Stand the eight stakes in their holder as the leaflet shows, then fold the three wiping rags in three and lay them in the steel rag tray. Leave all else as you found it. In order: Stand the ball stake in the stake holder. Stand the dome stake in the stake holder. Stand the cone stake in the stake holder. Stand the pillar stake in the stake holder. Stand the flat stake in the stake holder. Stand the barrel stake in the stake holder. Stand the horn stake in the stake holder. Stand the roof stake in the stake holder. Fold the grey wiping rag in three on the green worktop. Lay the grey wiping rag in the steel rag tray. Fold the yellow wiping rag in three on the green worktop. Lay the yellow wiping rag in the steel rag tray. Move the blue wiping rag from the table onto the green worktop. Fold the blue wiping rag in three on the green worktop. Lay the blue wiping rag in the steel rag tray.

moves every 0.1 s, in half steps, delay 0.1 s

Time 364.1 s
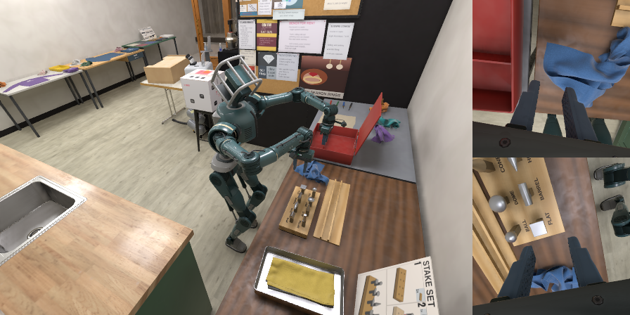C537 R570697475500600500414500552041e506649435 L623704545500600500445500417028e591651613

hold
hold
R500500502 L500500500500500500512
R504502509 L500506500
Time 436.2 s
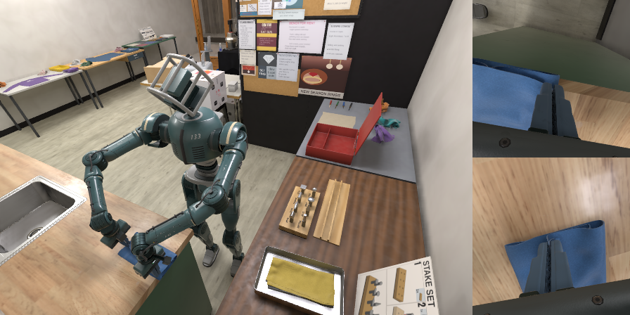C537 R359729395507599514546485588003e326650452 L405728358500600500454500411002e471654390

L500502502
hold
hold
hold
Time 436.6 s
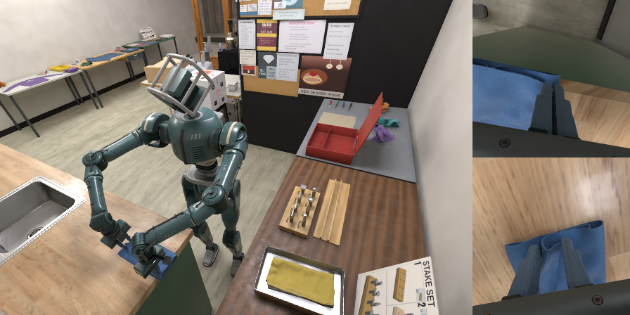C537 R359729395507599514546485588030e326650452 L405728359500600500454500411002e471654390

hold
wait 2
R500502500 L502500500
R500502498 L502502501
R497500497
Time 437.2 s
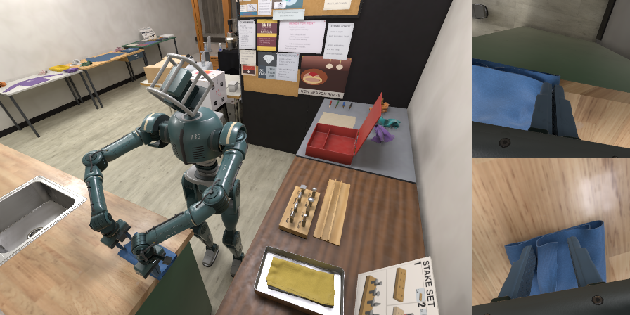C537 R359730394507599514546485588040e326650452 L406728359500600500454500411002e471654390

R496500493 L502504501
R493498489498500500500
R492498485496500501500 L502502501
R489496482495500503500
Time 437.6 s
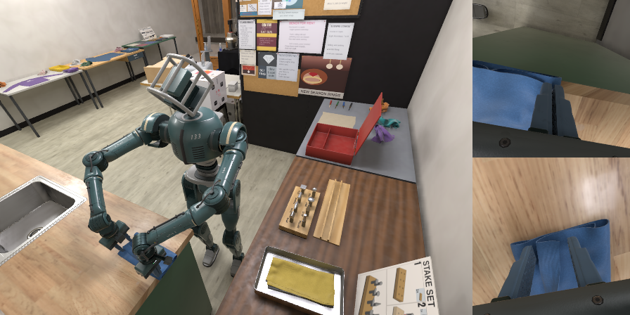C537 R358729393507599513546486588040e326650452 L406728359500600500454500411002e472654390

R489494482493500504500 L500502502
R490492484493500504500e501488496
R488490486493500504500
R491486488495500503500
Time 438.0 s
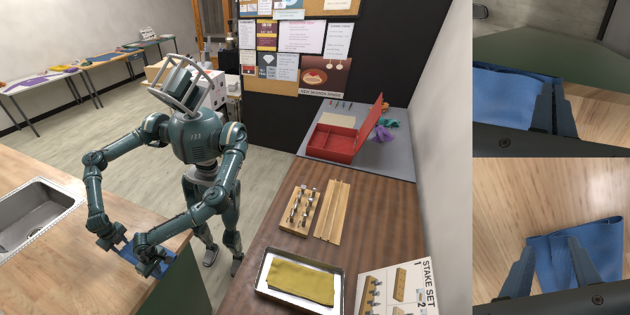C537 R355728388504600507546492588040e326648451 L406729359500600500454500411002e472654390

R492484492495500503500
R492480494495500503500
R493478496494500501500
R495478495496500501500
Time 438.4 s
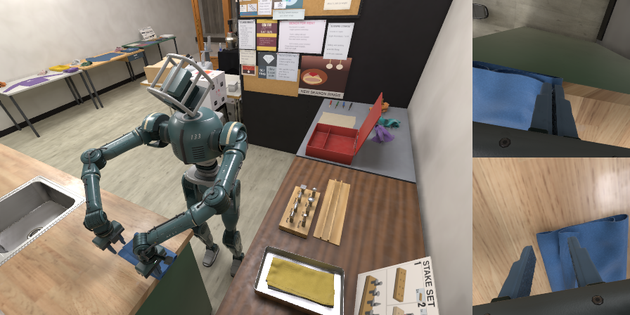C537 R354724387502600503546496589040e326647452 L406729359500600500454500411002e472654390

R495480495497500503500
R495484497
R496486499498500500500
R498490499498500500500
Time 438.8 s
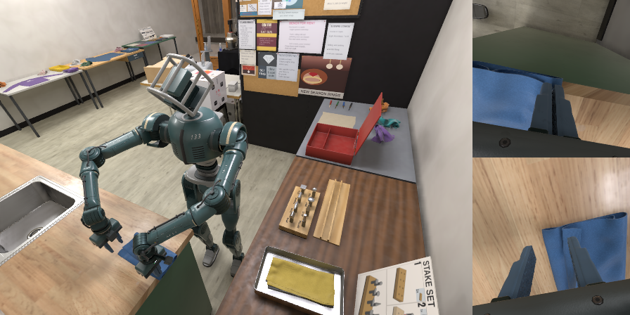C537 R352720386501600501546499589040e324644453 L406729359500600500454500411002e472654390

R500494498
R500496500
R500498500
hold
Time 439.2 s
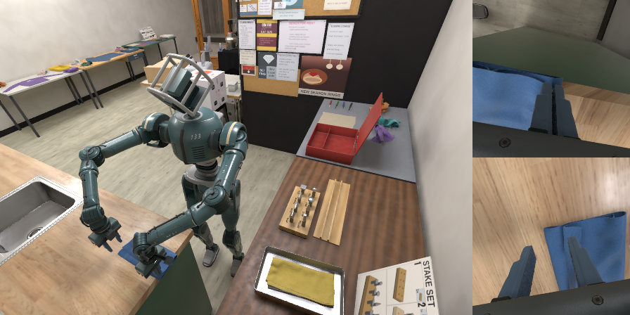C537 R352719386500600500546500589040e324644454 L406729359500600500454500411002e472654390

hold
R503502505500500500460
R507504511
R513506518
R516506523
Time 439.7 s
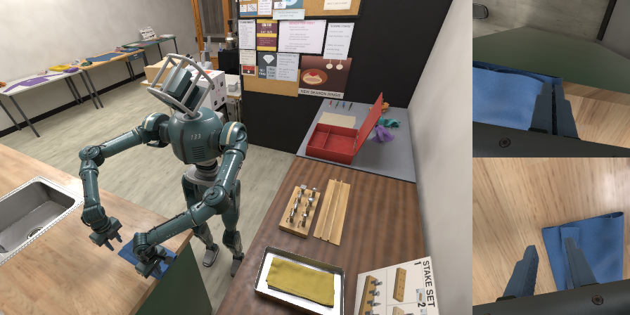C537 R353719387500600500546500589024e323644455 L406729359500600500454500411002e472654390

R516506525
R519508526
R519510526e494496510
R516512525
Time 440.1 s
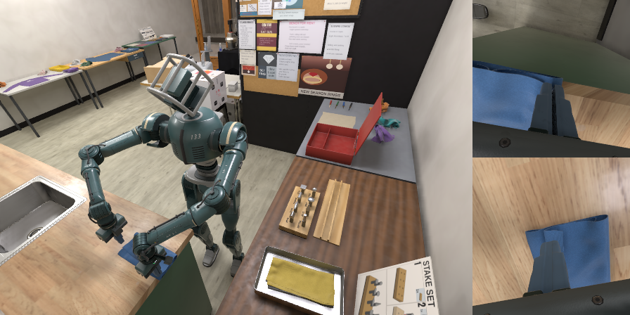C537 R357721393500600500546500589000e321644457 L406729359500600500454500411002e472654390

R516518523
R517522519
R514524513
R511526512 L500498500
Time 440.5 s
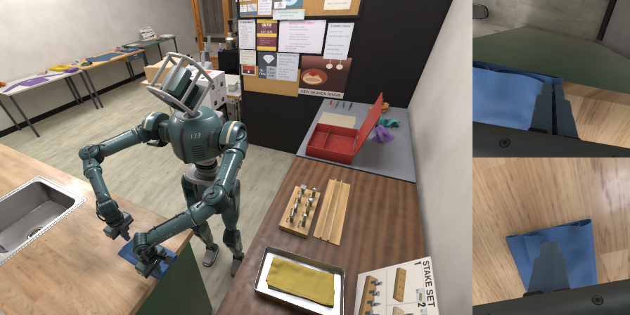C537 R360724397500600500546500589000e321645458 L406729359500600500454500411002e472654390

R508524508
R505520503
R502516500
R500510498
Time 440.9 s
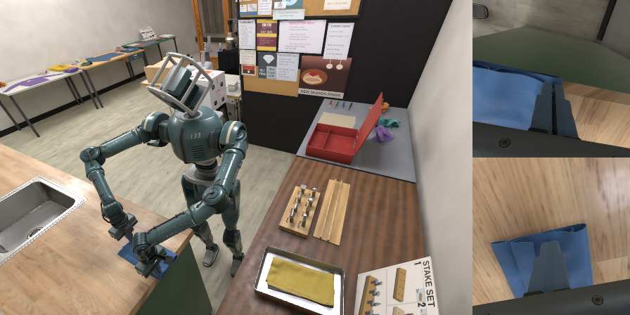C537 R362729399500600500546500589000e321648458 L406729359500600500454500411002e472654390

R497504497
R497500495
R496500493
R494498491
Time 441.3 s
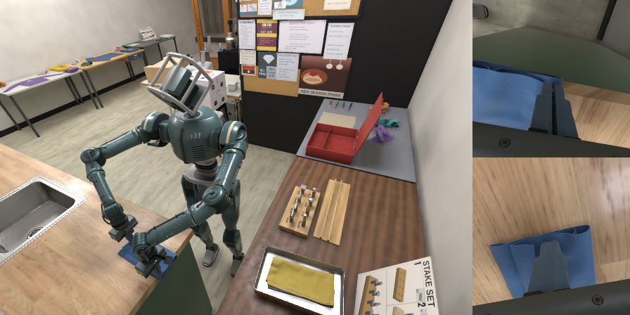C537 R362731398500600500546500589000e322648457 L406729359500600500454500411002e472654390

R493498489
R492496485
R492494483
R492492483
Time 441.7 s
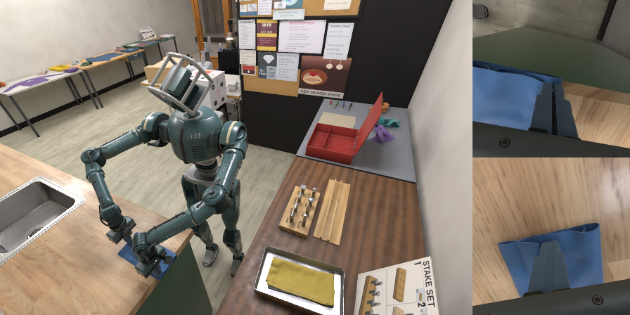C537 R360730396500600500546500589000e322649456 L406729359500600500454500411002e472654390

R489492482
R489492480
R488496478
R488500478e508498490
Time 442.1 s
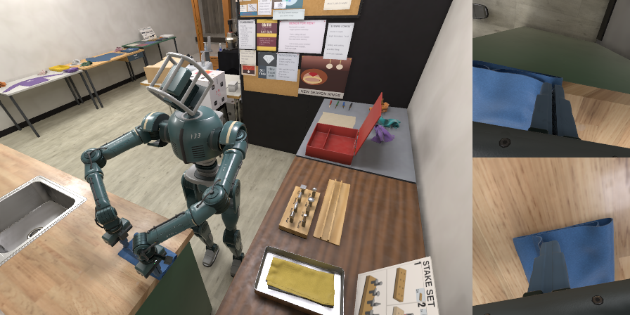C537 R358729392500600500546500589000e324648455 L406729359500600500454500411002e472654390

R488504478e509498487
R488506478
R489508480
R489510480
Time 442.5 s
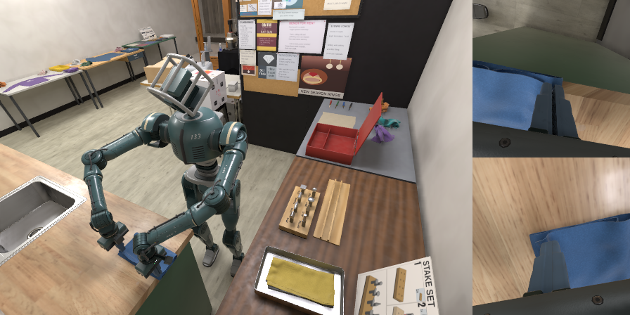C537 R356729387500600500546500589000e326648452 L406729359500600500454500411002e472654390

R487508481
R489502482
R490494484
R488488486
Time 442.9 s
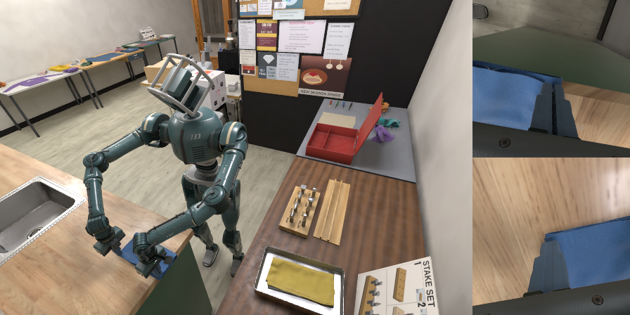C537 R353730382500600500546499589000e328650449 L406729359500600500454500411002e472654390

R490482492
R493478498
R497476503
R499478506
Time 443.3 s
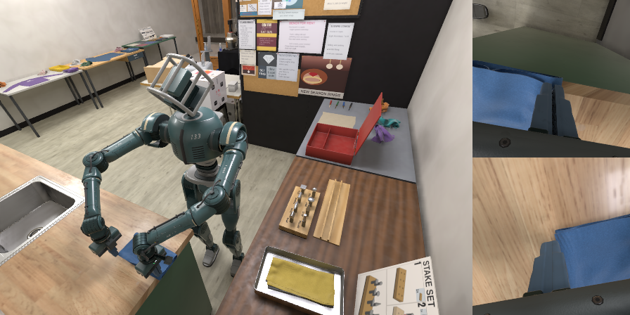C537 R351727381500600500546500589000e328649449 L406729359500600500454500411002e472654390

R500478508
R500476510
R500474508
R500476508e493480506
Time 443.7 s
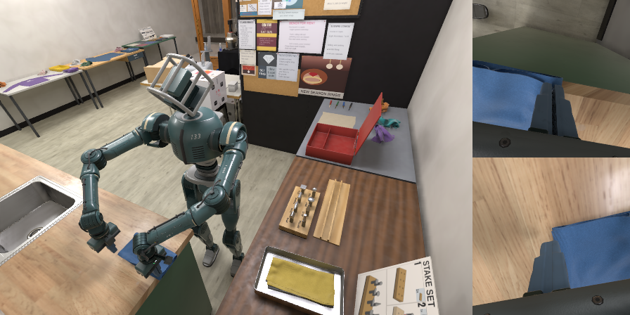C537 R351722383500600500546500589000e326646451 L406729359500600500454500411002e472654390

R500478508
R499480506
R499486506
R499490504
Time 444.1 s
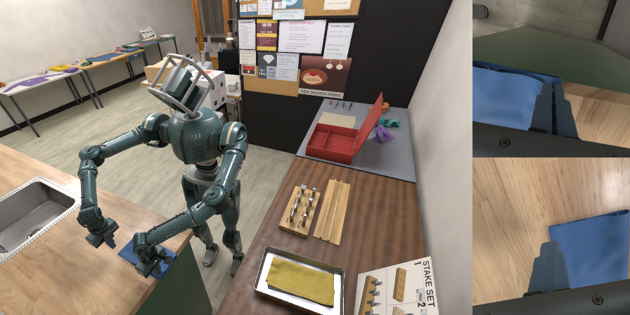C537 R351716384500600500546500589000e324642453 L406729359500600500454500411002e472654390

hold
hold
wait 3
R502500500
hold
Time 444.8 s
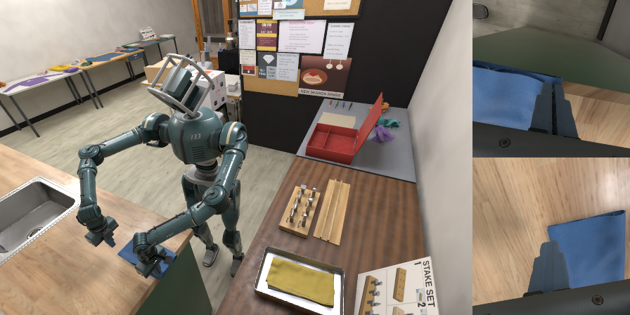C537 R351715385500600500546500589000e324642453 L406729359500600500454500411002e472654390

hold
hold
R500498502498500500540 L500500500500500500540
R501496504 L500500498500500500540
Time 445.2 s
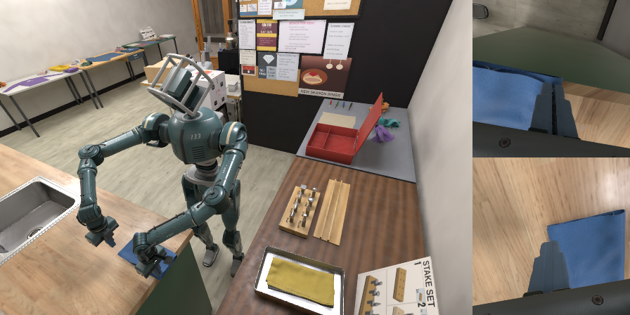C537 R351715385500600500546500589000e324642453 L406729359500600500454500411002e472654390

R501492504 L500500498500500500540
R501490504 L498500499500500500540
R501488504 L500494498500500500536
R501484506498500500500 L501488498
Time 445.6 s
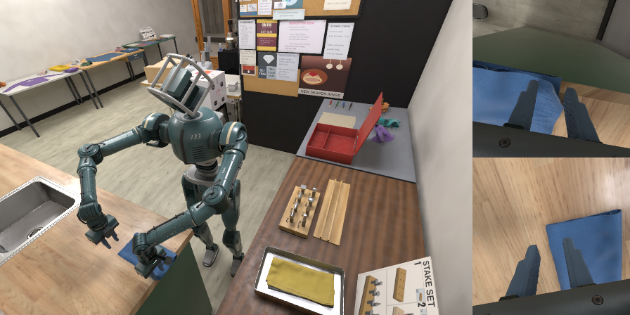C537 R352713386500600499546501589038e323641454 L406728359500600500454500411040e472654390

R502482508 L503482495
R502480508499500502500 L503478495
R504478509499500502500 L502476493e499480496
R504476509498500500500 L503478495502500500500
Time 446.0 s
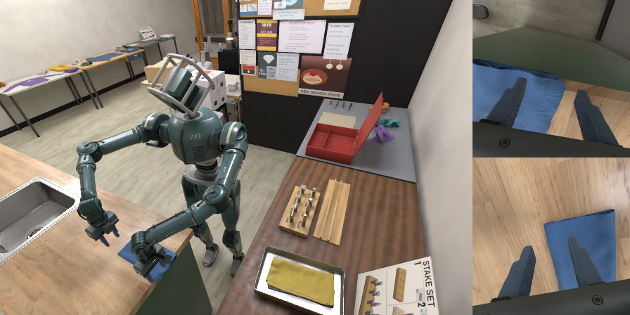C537 R352709387499600498546502589040e322639456 L406724358500600500454500411058e472653390

R502476510496500501500 L501484498504498501500
R502478510 L504492499506494501500
R504478509498500500500 L504496501511490503500
R504476509498500500500 L505496503515488504500
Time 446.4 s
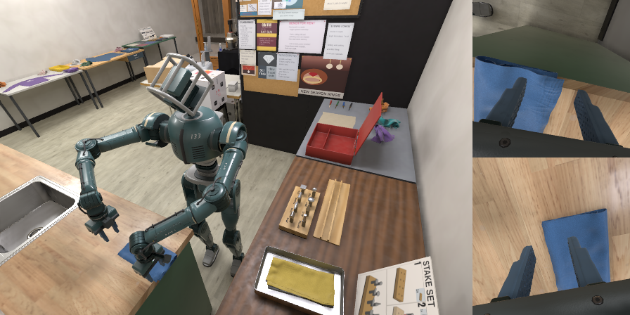C537 R353704390498600495546505589040e320636459 L407721357498600505458504409058e473650389

R502476510499500502500 L507494502520486505500
R502478510499500502500 L507492502522482507500
R504478509498500500500 L506492501522482507500
R504476509498500500500 L507490502522482505500
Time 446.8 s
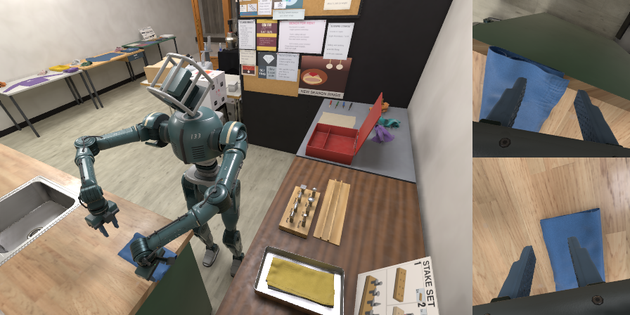C537 R353699392497600494546507589040e319634461 L408720358493598519467515407058e473652389

R505476511496500501500 L507490502522482505500
R505478511 L506490501522482507500
R503478512499500502500 L507490502522482507500
R503478512499500502500e498482509 L507490502522482507500
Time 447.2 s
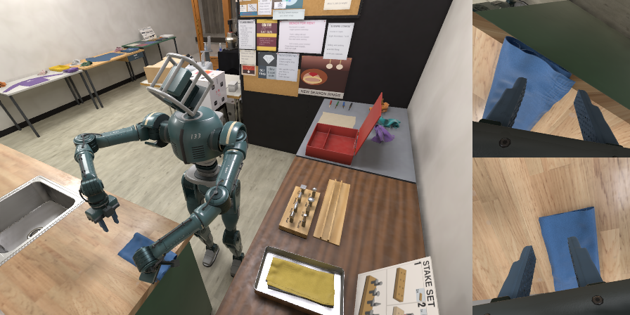C537 R354693394496600492546509588040e317632464 L410717359483592535481532407058e474654390

R505478511498500500500 L506492501522482507500
R505478511498500500500 L506490501522482507500
R505478511497500503500 L506488501522482507500
R505478511 L506490501522482505500
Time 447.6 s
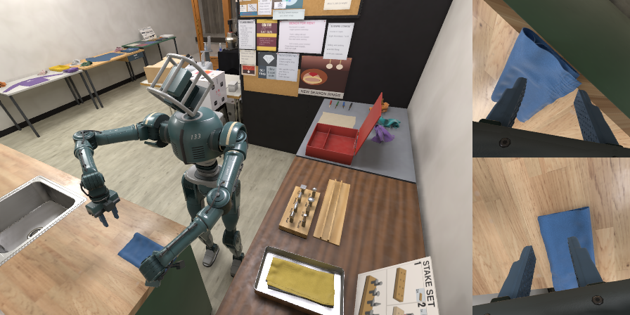C537 R355689397495599490546511588040e317629466 L411715359473585546490545411058e474656390

R505478511498500500500 L507492502522482505500
R505478511498500500500 L505492503522482507500
R505478513 L507492502522482507500
R505478513498500500500 L505494505522482507500
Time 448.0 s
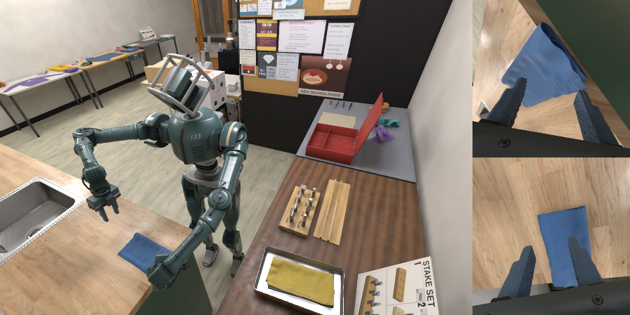C537 R356684399494599488546514588040e316627468 L413713359462574555499559419058e475659390

R505480511496500501500 L506498507522482507500
R504482509 L506498507522482507500
R504484507499500502500 L506498507522482507500
R504486509 L506496507522484507500
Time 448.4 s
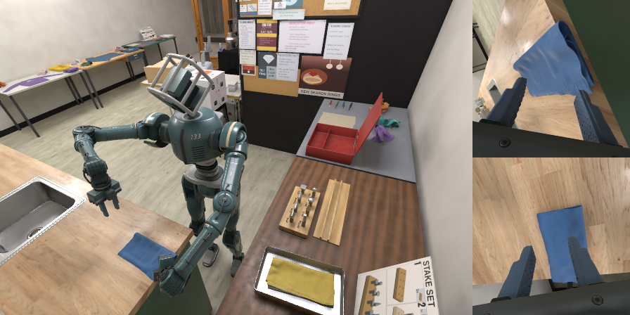C537 R357679402493599486546516588040e315626470 L414713361450562561506572431058e478662391

R502486508 L506498509522484507500
R501488506498500500500 L504496507522482507500
R503490505 L506498507522482507500
R503492503 L506498507522482507500e534518504
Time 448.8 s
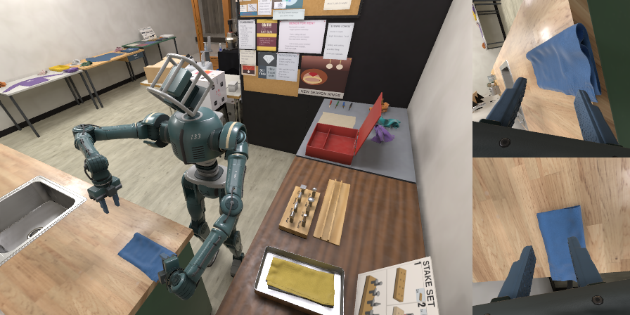C537 R358677403492599485545517587040e315624471 L415712362439549563510583446058e484667391

R501494504 L505496505524482506500e532516506
L505496505524482506500
L505498505522482507500
R500500500 L507498504522482507500
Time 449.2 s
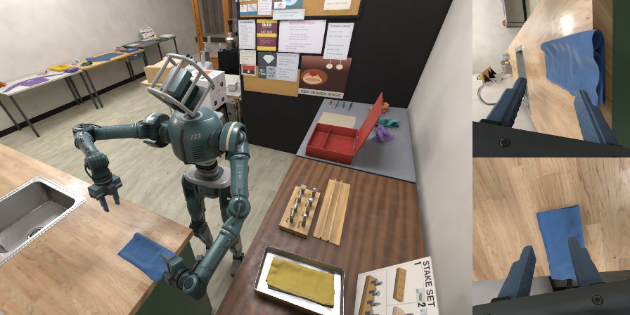C537 R358676404492599485545517587040e315624472 L416711364427532560512593465058e493673393

L507498504522482507500
L507496502520484507500
L505496503518484508500e527528516
L505498503518486506500
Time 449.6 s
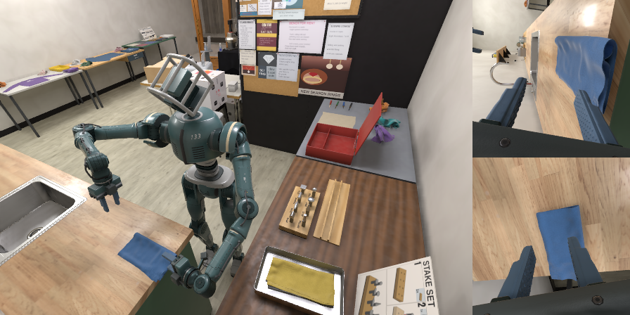C537 R358676404492599485545517587040e315624472 L418711364419521555511597479058e498677396

L505498503515488504500e517528519
L502498501513490503500
R500500500 L504500501511492503500
L504498501509494504500
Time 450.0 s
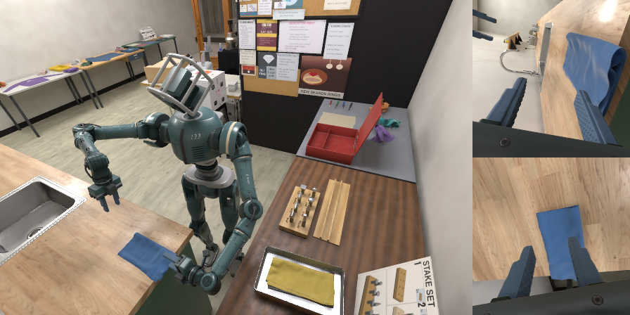C537 R358676404492599485545517587040e315624472 L419710365413511548508599492058e503683400

L502500501507494502500
hold
L500500500502498500500
hold
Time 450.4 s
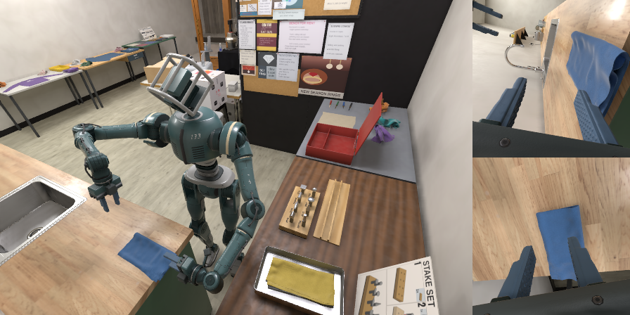C537 R358676404492599485545517587040e315624472 L419710365412509546508600496058e505684401

L500500500500500500500
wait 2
R500508500e500504502 L500510500e498512500
R500524500e500520502 L500524500e498526500
R500538500e500536500 L500540500e498538500
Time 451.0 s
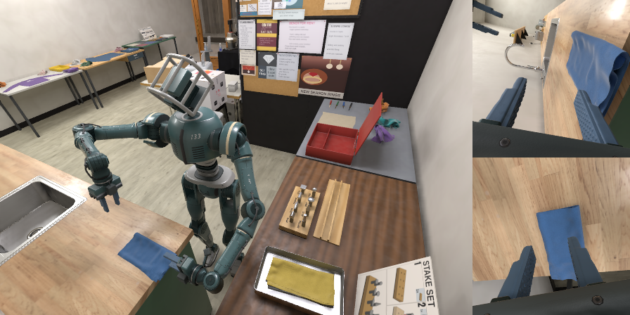C537 R358676404492599485546517587040e315624472 L419711365412509546508600496058e505685401

R500550500e500544500 L500548500e494542501
R500548500e500542500 L500548500e494542501
R500540500e500538500 L500540500e500538500
R500536500e500538500 L500536500e502538500
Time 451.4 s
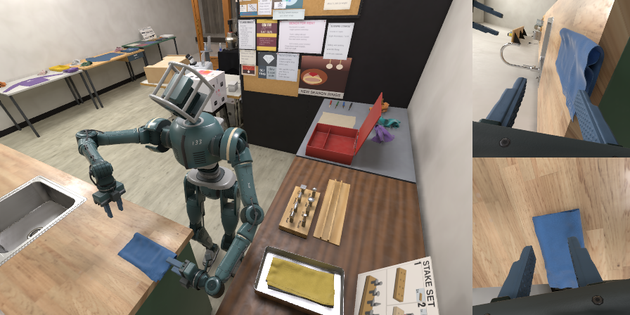C537 R358686404492599485545517587040e315633472 L419721365412509546508600496058e504694401

R500536500e500538500 L500536500e502538500
R500540500e500540500 L500538500e500538500
R500536500e500538500 L500536500e500538500
R500526500e500532502 L500526500e506534499
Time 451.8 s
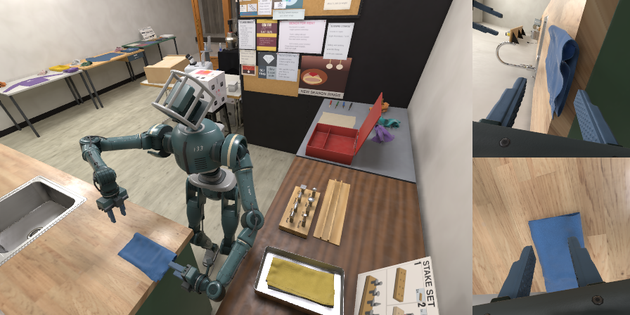C537 R358695404492599485545517587040e315642472 L419730365412509546508600496058e504702401

Re500516502 Le508520498
hold
hold
hold
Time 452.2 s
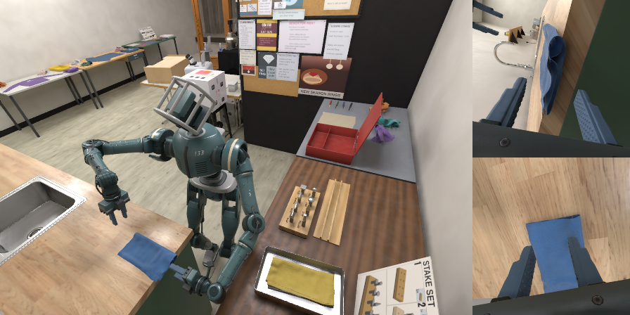C537 R358698404492599485545517587040e315646472 L419733365412509546508600496058e505707401

hold
L497502503
L491500504
L487500507500500502500
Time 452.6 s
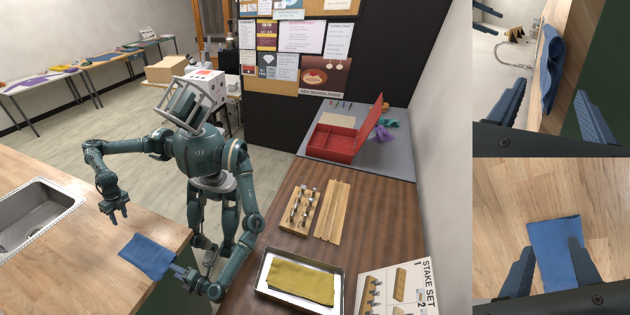C537 R358698404492599485545517587040e315646472 L418733365412509546508600496058e505707401

L484502510
L482502511500500502500
L482500511
L480500511502500501500
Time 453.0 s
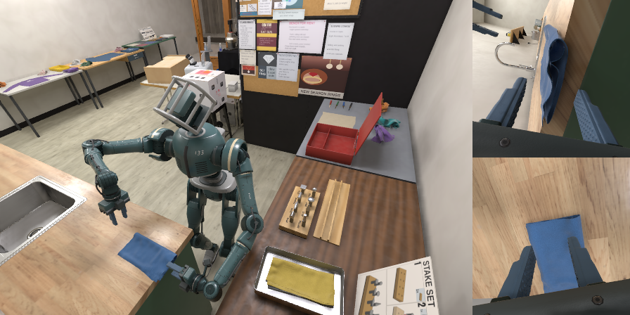C537 R358698404492599485545517587040e315646472 L415733367412507546506600496058e504708402

L480500511
L482502511500500502500
L486502510
L489502507
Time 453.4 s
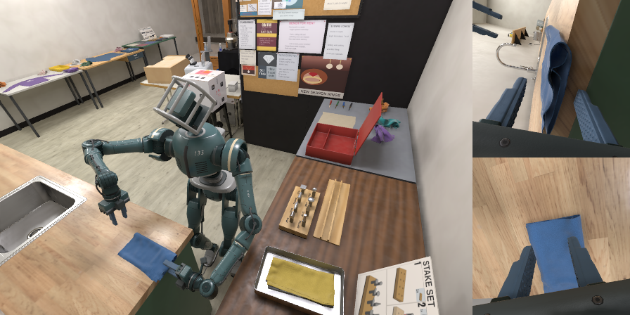C537 R358698404492599485545517587040e315646472 L411733370412506546505600497058e502709403

L491500504
L493500504500500502500
L495500503
L497500503
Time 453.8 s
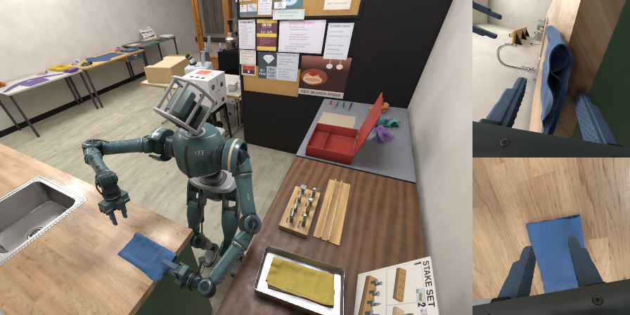C537 R358698404492599485545517587040e315646472 L409733371411505546504600498058e501710403

hold
hold
L500500500500500500460
L500500500500500500460
L500500500500500500460
